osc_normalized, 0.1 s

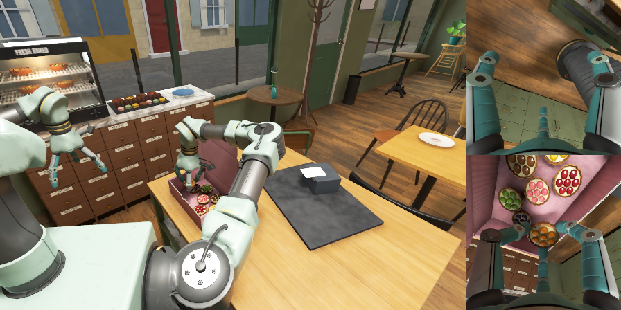R 556 -129 101, 9 11 -99, -55 84 5, 46, tips 0 -32 146, 28 15 147, -27 14 146. L 514 230 210, 0 0 -100, 0 -100 0, 142, tips 0 82 147, 71 -41 147, -71 -41 147. Base. Camera -174 -250 687, 84 -6 -54, -7 -100 0

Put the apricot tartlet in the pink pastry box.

[0.004, 0.010, -0.093, 0.000, 0.000, 0.000, 0.55, 0.000, 0.000, 0.000, 0.000, 0.000, 0.000, 0.000, 0.000, 0.000, 0.000, 0.000, 0.000, 0.000, 0.000, 0.000, -1.00, 0.000, 0.000, 0.000, 0.000, 0.000, 0.000, 0.000, 0.000, 0.000, 0.000, 0.000, 0.000]
